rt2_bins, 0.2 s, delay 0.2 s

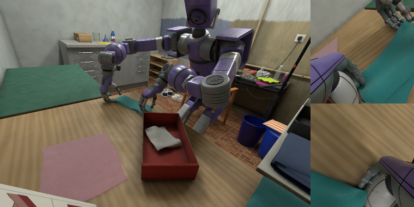R 515 -179 27, -57 -3 -82, 81 10 -57, 44, tips 15 14 125, 21 73 126, 4 73 125, -13 76 123. L 409 8 27, 1 0 -100, -100 7 -1, 39, tips 15 -21 124, 21 -74 125, 4 -76 125, -12 -72 122. Base. Camera 793 563 406, -55 -70 -46, -81 58 8

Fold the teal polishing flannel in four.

0 128 128 128 128 128 128 84 128 128 128 128 130 128 128 130 128 128 129 128 128 129 128 128 128 128 102 128 128 128 128 128 128 128 128 128 128 128 128 128 128 128
